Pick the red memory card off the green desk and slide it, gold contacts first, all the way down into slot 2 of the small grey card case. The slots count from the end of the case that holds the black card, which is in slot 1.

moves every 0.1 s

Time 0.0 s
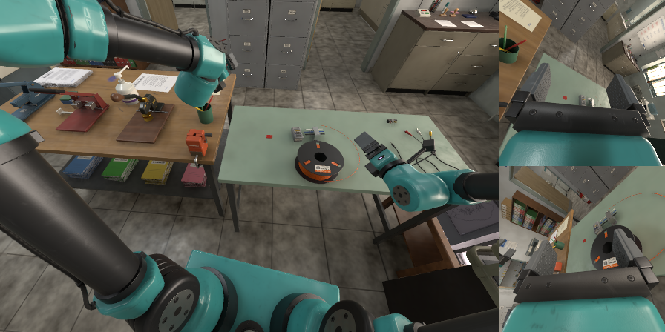C553 R594606355485515598577564502094 L476572406519525595585448496094

L500500500500500500460
L503504502499501501460
L507511504497504504460
L513520507495507507460
L518527511494510509460
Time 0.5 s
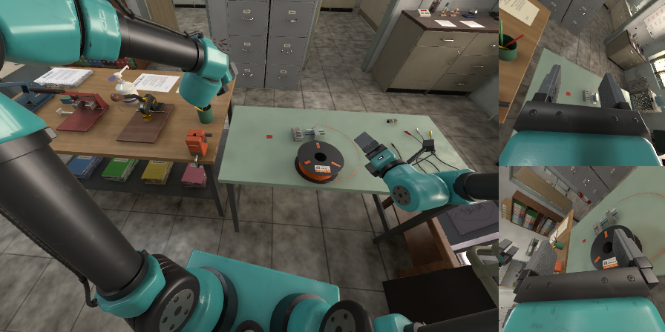C553 R594606355485515598577564502094 L481579409525531592588454492059

L520531512494512510500
L520532512494513510500
L521533512494513510500
L521534511494514510500
L520532510494514509500
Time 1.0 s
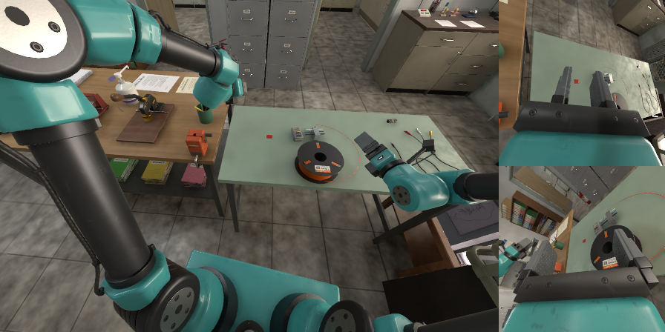C553 R594606355485515598577564502094 L492597415539547579591469473032

L520532511495515509500
L520532510496515508500
L519531509496515507500
L519531510497516506500
L519531509498517506500
